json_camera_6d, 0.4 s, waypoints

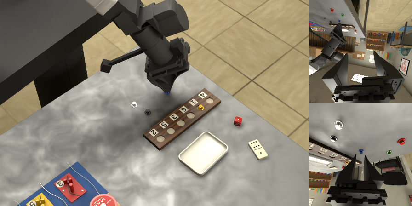R 28 -43 1226, 51 56 65, 7 -78 62, 24. L 54 -334 1282, 44 87 -21, 81 -29 50, 75. Camera 952, -1 -63 -78
{"right": {"position": [0.028, -0.043, 1.226], "rotation": [-0.857, 0.269, 0.440, 0.073, -0.781, 0.621], "gripper": 0.024}, "left": {"position": [0.054, -0.334, 1.282], "rotation": [-0.379, 0.393, 0.838, 0.814, -0.288, 0.504], "gripper": 0.075}}

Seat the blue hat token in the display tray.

{"right": {"position": [0.027, -0.038, 1.233], "rotation": [-0.857, 0.269, 0.439, 0.073, -0.781, 0.621], "gripper": 0.024}, "left": {"position": [0.054, -0.334, 1.282], "rotation": [-0.379, 0.393, 0.838, 0.814, -0.288, 0.504], "gripper": 0.075}}
